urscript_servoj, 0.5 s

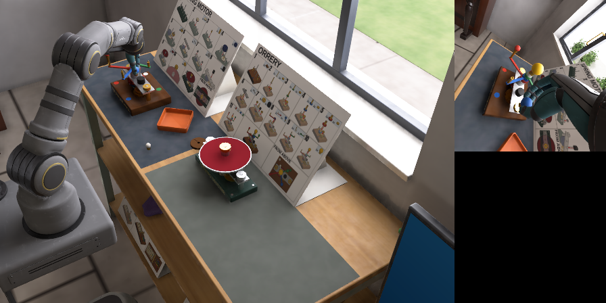R joints -25 36 22 80 3 32 -26, 457 405 172, 0 -1 -100, 46 89 -1, 16, tips 12 25 104, 20 53 105, 5 53 105. Torso joints 524. Base. Camera -4 -922 1043, 39 64 -66, 86 -52 0
servoj([-0.4392, 0.6355, 0.3763, 1.3952, 0.0457, 0.5522, -0.4480])
rq_move(204)
set_thumb([0.012, 0.025, 0.104])
set_index([0.020, 0.053, 0.105])
set_middle([0.005, 0.053, 0.105])
set_torso([0.524])
set_base([0.000, 0.000, 0.0000])

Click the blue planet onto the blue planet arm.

servoj([-0.5620, 0.7809, 0.4016, 1.1628, -0.0025, 0.6468, -0.4745])
rq_move(251)
set_thumb([0.011, 0.033, 0.102])
set_index([0.020, 0.051, 0.104])
set_middle([0.005, 0.046, 0.102])
